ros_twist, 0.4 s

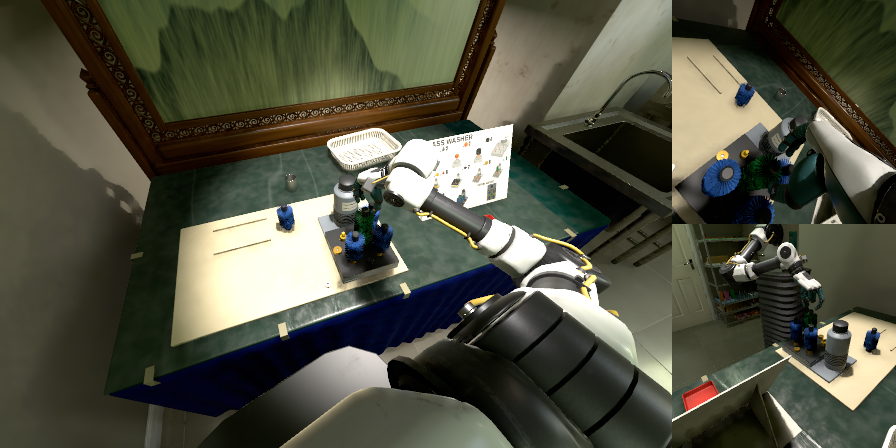R 437 -379 255, 0 0 -100, 100 4 0, 45, tips 15 17 124, 23 76 125, 6 77 125, -10 41 66, -21 39 59. Base. Head -32 49. Camera 63 -46 745, 55 -34 -76, -52 -85 0

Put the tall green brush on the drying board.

twist: {linear: {x: 0.003, y: -0.001, z: -0.001}, angular: {x: 0.00, y: 0.00, z: 0.00}}
gripper: {position: 0.045}
thumb: {thumb_x: 0.000, thumb_y: 0.000, thumb_z: 0.000}
index: {index_x: 0.000, index_y: 0.000, index_z: 0.000}
middle: {middle_x: 0.000, middle_y: 0.000, middle_z: 0.000}
ring: {ring_x: 0.000, ring_y: 0.000, ring_z: 0.000}
little: {little_x: 0.000, little_y: 0.000, little_z: 0.000}
cmd_vel: {linear: {x: 0.000, y: 0.000}, angular: {z: 0.000}}
head: {pan: 0.00, tilt: 0.00}
